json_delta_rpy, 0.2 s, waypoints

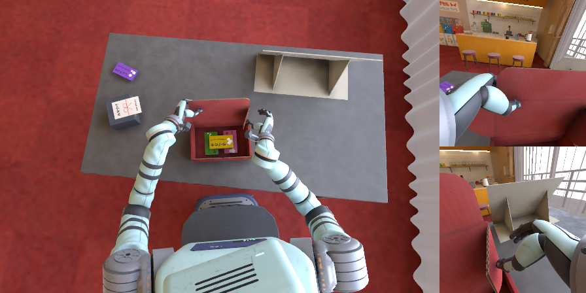R 484 -130 947, 61 45 -66, 59 -81 -1, 48, tips 13 9 105, 18 70 105, 3 70 105. L 514 71 1003, 16 -75 -64, -98 -22 2, 0, tips 12 -35 103, 17 -43 105, 4 -45 105. Base. Camera 179 10 1886, 21 0 -98, -8 -100 -2

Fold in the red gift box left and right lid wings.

{"right": {"position": {"x": 11.3, "y": 10.9, "z": 0.0}, "rotation": {"roll": 0.6, "pitch": 0.0, "yaw": 14.8}, "grip": 0.65, "thumb": {"thumb_x": 0.0, "thumb_y": -2.3, "thumb_z": -0.1}, "index": {"index_x": 0.0, "index_y": 0.2, "index_z": 0.0}, "middle": {"middle_x": 0.0, "middle_y": 0.1, "middle_z": 0.0}}, "left": {"position": {"x": 0.6, "y": -1.2, "z": -3.9}, "rotation": {"roll": 0.1, "pitch": 0.3, "yaw": -1.9}, "thumb": {"thumb_x": 6.5, "thumb_y": -32.3, "thumb_z": -20.8}, "index": {"index_x": -2.2, "index_y": 22.4, "index_z": -13.6}, "middle": {"middle_x": 0.5, "middle_y": 13.9, "middle_z": -7.9}}, "base": {"forward": -0.1, "left": -0.4, "turn_left": 0.0}}
